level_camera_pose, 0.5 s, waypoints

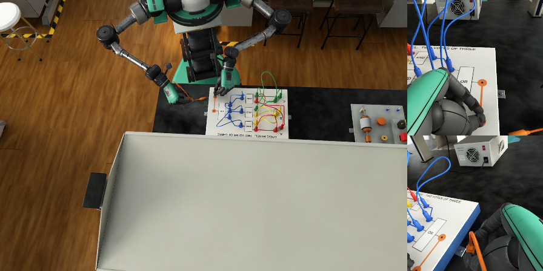R -177 1285 750, 74 67 7, 9 0 -100, 2, tips 15 33 124, 16 55 125, 7 45 63, -10 43 56, -22 42 51. L -45 1324 802, -54 82 -20, -30 3 95, 0, tips 15 -40 124, 17 -51 125, 6 -43 70, -10 -40 62, -21 -39 56. Base. Camera 1396, -8 92 39, 100 8 0
R456821437574567507509500400002t500500500i500500500m500500500r500500500l500500500 L489831450446582480470503595000t500500500i500500500m500500500r500500500l500500500 B500500500

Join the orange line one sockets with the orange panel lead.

R456821437574567507509500400000t502516495i503484493 L489834450446582480470503595000t500496499i501504499m500500499r500499499l500499499
